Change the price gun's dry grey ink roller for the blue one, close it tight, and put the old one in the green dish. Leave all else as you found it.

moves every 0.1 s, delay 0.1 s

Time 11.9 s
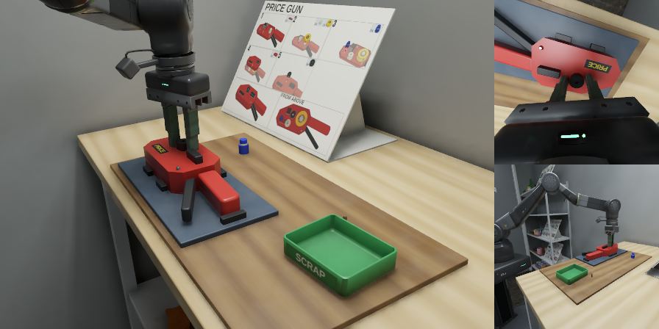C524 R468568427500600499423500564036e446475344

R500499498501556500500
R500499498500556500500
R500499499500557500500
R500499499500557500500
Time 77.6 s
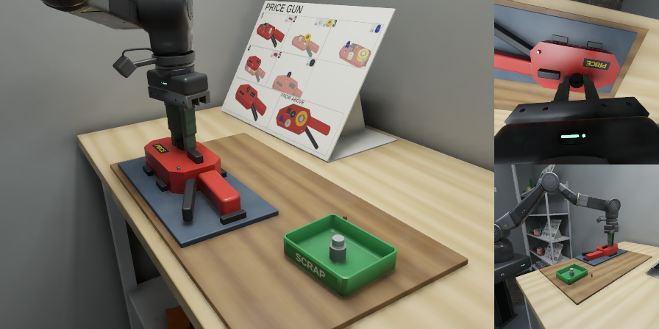C524 R468568427500600500438500579026e446475343

R500500499501556501500
R500500499501556500500
R500500499501557500500
R500500499501557501500
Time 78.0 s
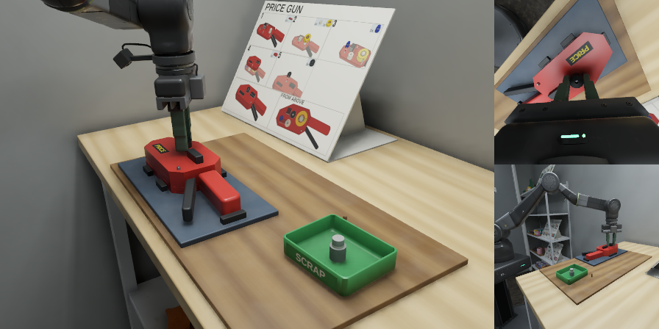C524 R468568427500600500507500600026e446475343

R500500499500556501500
R500500499500556500500
R500500499500553500510
R500500499500539500500
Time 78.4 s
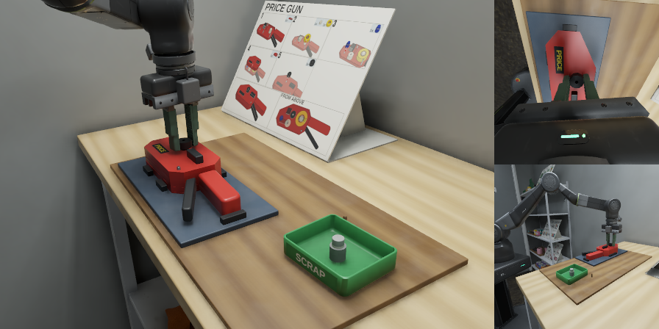C524 R468568427500600500579500562026e446475344

R501500498501521500500
R501500499501498500500
R500498499500479500500
R500499499500462500500
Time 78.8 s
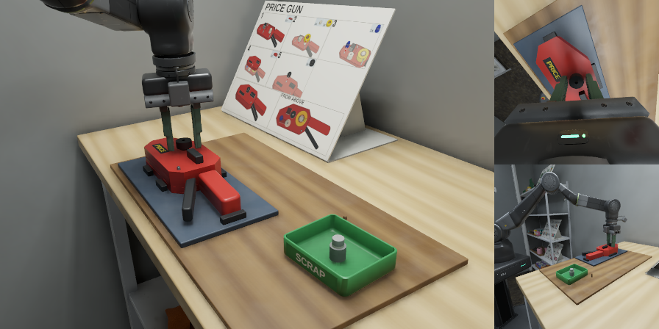C524 R468568427500600501598500520036e446475343

R500499498500450500500
R500498498500444500500
R500498499500443500500
R500499499500444500500
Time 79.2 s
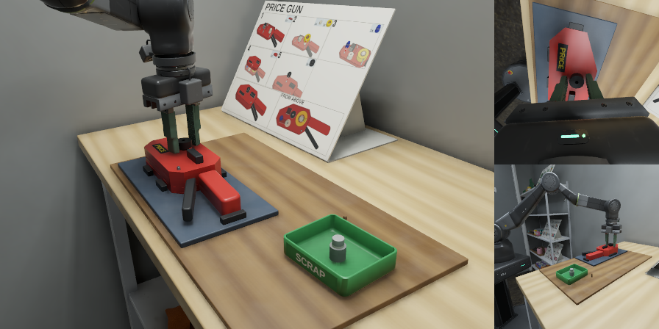C524 R468568427500600500561500579036e446475343

R501499499500444500500
R500499499501444500500
R500499499501444500500
R500499498500444499500
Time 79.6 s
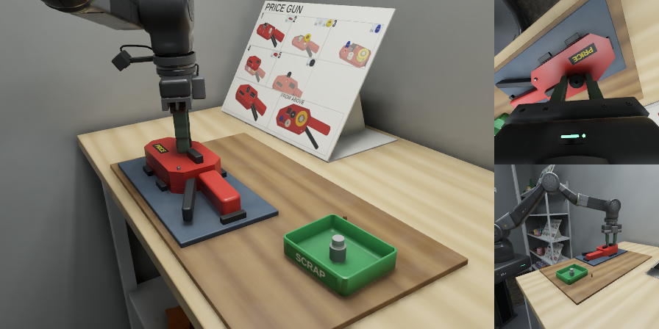C524 R468568427500600500483500599036e446475343

R500499498500444499500
R500499498500444500500
R501499499500444500500
R501499499500444500500
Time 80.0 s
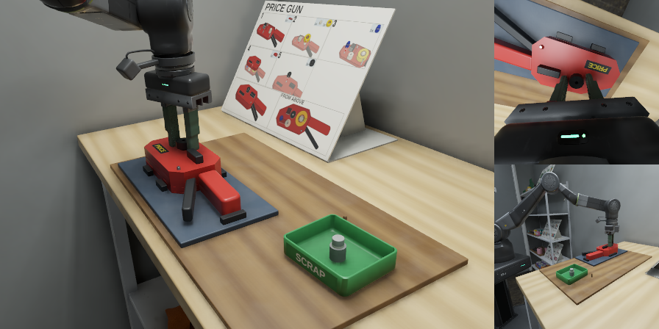C524 R468568427500600501415500553036e446475343

R500499499500444500500
R500499498500444499500
R500499498500443499500
R500499499500443500500
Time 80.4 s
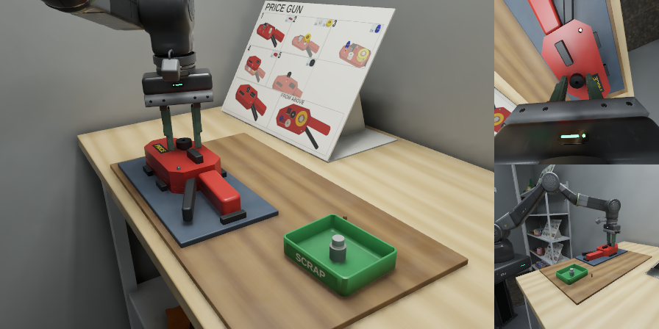C524 R468568427500600500404500473036e446475343

R500499499500444500500
R500499499500444500500
R500498499501444500500
R500499499501444500500
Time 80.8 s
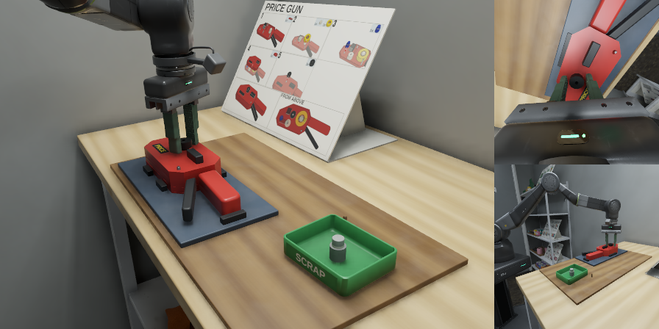C524 R468568427500600500455500410036e446475344

R501499498500444499500
R500499498500444499500
R500499499500444500500
R500499499500444500500
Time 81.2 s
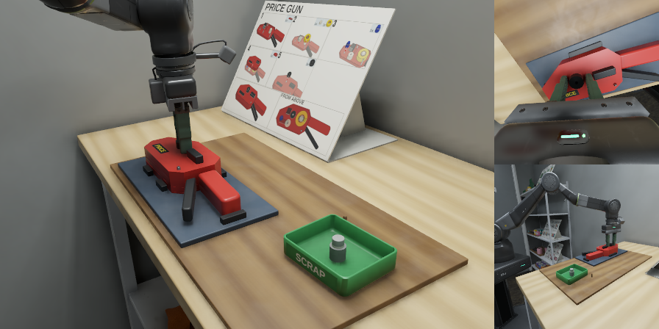C524 R468568427500600500526500404036e446475343

R501499499500446500464
R500498499501455500500
R500499498501467500500
R500499498500483500500
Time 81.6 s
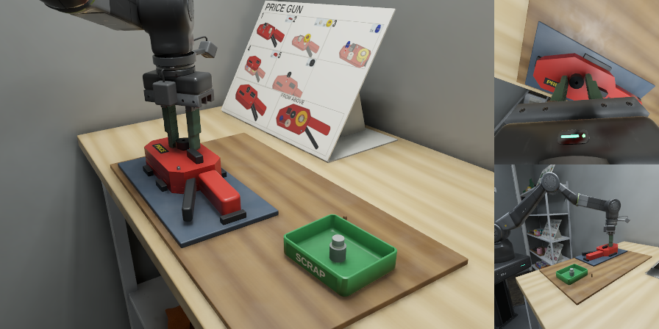C524 R468568427500600500591500458026e446475343

hold
R501499499500499500500
hold
hold
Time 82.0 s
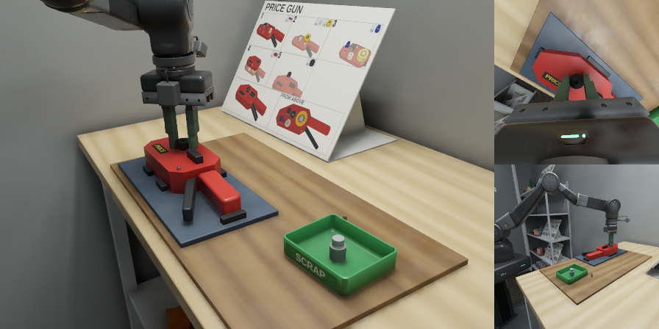C524 R468568427500600500596500473026e446475343

hold
R500499499500518500500
R500499498500536500500
R500499498500547500500
